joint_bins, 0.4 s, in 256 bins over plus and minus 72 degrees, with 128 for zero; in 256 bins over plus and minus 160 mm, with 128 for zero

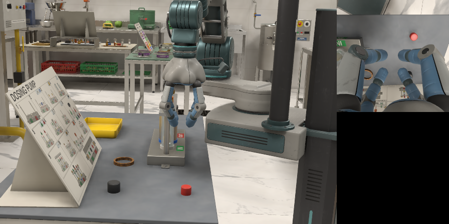R joints 7 -112 22 96 0 63 30, 129 366 174, 0 0 -100, 28 96 0, 36, tips 0 -27 157, 27 0 157, 0 28 157, -28 0 157. Torso joints 593. Base. Camera -407 1343 463, 49 -84 -24, -86 -51 3

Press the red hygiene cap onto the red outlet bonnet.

113 135 148 116 128 121 137 57 128 128 128 128 128 128 128 128 128 128 128 128 128 128 128 128
